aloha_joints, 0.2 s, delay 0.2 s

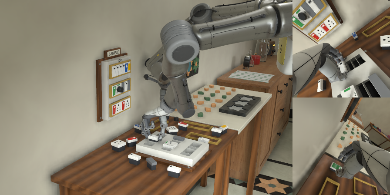R joints 80 34 -123 62 -89 73 -23, 621 -308 68, 7 -2 -100, -31 -95 -1, 36, tips 14 24 134, 25 77 136, 7 77 135, -11 43 71. L joints 75 37 -124 103 8 -49 121, 588 76 65, 0 0 -100, -97 26 0, 42, tips 14 -20 134, 26 -79 136, 7 -79 135, -11 -46 61. Torso joints 871. Camera 269 1413 647, 25 -92 -29, -96 -26 2
[1.315, 0.643, -2.163, 1.794, 0.145, -0.850, 2.119, 0.41, 0.014, -0.020, 0.134, 0.026, -0.079, 0.136, 0.007, -0.079, 0.135, -0.011, -0.046, 0.061, 1.402, 0.593, -2.154, 1.082, -1.549, 1.270, -0.400, 0.35, 0.014, 0.024, 0.134, 0.025, 0.077, 0.136, 0.007, 0.077, 0.135, -0.011, 0.043, 0.071, 0.871]

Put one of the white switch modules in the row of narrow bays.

[1.321, 0.647, -2.162, 1.807, 0.149, -0.856, 2.116, 0.47, 0.013, -0.016, 0.134, 0.026, -0.083, 0.136, 0.007, -0.084, 0.135, -0.011, -0.046, 0.060, 1.350, 0.555, -2.153, 1.011, -1.559, 1.246, -0.412, 0.23, 0.016, 0.029, 0.134, 0.025, 0.068, 0.136, 0.007, 0.069, 0.135, -0.011, 0.043, 0.071, 0.871]
